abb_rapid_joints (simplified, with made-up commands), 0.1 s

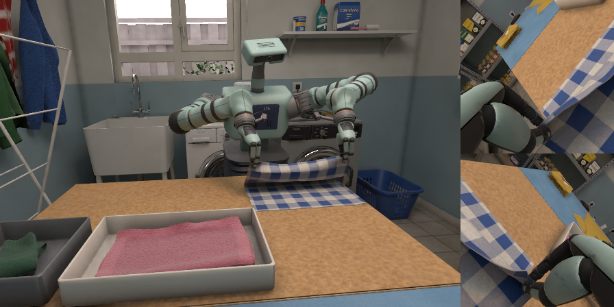R joints 89 45 -48 84 82 -97 75, 683 -117 915, 2 0 -100, 99 11 2, 0, tips 13 35 103, 14 44 104, 6 38 52. L joints 115 61 -94 89 93 -63 73, 679 163 915, 2 0 -100, -99 11 -2, 0, tips 13 -36 102, 14 -44 103, 6 -38 53. Torso joints 130. Base. Camera 1479 -253 1161, -96 8 -25, 9 100 -2
T_ROB_R: MoveAbsJ [89.1,45.2,-48.2,84.3,82.0,-97.0,75.4], v10, fine, tool0;
T_ROB_R: g_MoveTo 0.0;
T_ROB_R: Set_thumb [13.3,35.0,103.1];
T_ROB_R: Set_index [14.3,43.9,104.4];
T_ROB_R: Set_middle [5.6,37.9,52.4];
T_ROB_L: MoveAbsJ [115.4,60.9,-94.3,88.6,93.4,-63.3,72.6], v10, fine, tool0;
T_ROB_L: g_MoveTo 0.0;
T_ROB_L: Set_thumb [12.9,-35.8,102.4];
T_ROB_L: Set_index [14.2,-43.9,103.3];
T_ROB_L: Set_middle [5.6,-38.2,53.0];
Set_torso [129.8];
Set_base [0.0,0.0,0.0];

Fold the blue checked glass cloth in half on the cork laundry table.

T_ROB_R: MoveAbsJ [89.9,40.4,-49.2,74.3,75.5,-92.2,73.0], v400, fine, tool0;
T_ROB_R: Set_thumb [15.2,54.2,94.0];
T_ROB_R: Set_index [17.9,24.4,93.8];
T_ROB_R: Set_middle [5.6,37.9,52.3];
T_ROB_L: MoveAbsJ [113.3,55.5,-94.9,79.2,92.3,-61.4,71.8], v400, fine, tool0;
T_ROB_L: Set_thumb [15.2,-53.0,93.9];
T_ROB_L: Set_index [17.7,-27.0,94.5];
T_ROB_L: Set_middle [5.6,-37.6,53.2];
Set_torso [128.8];
